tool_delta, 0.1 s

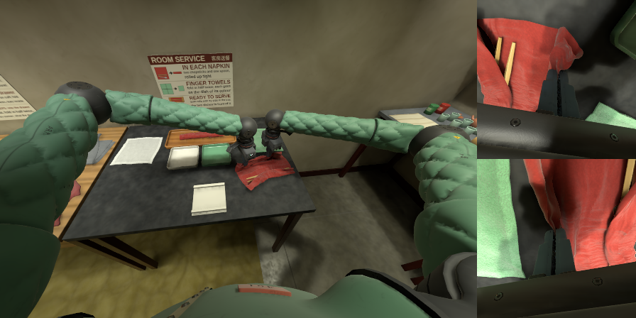R 158 587 595, 1 100 0, 40 0 -92, 2. L 32 587 533, 0 100 0, -40 0 92, 2. Base. Head -7 46. Camera 1435, 0 72 69, 100 0 0

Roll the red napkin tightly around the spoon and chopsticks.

R500517492500500500502 L500483492500500500502 B500500500 E500500
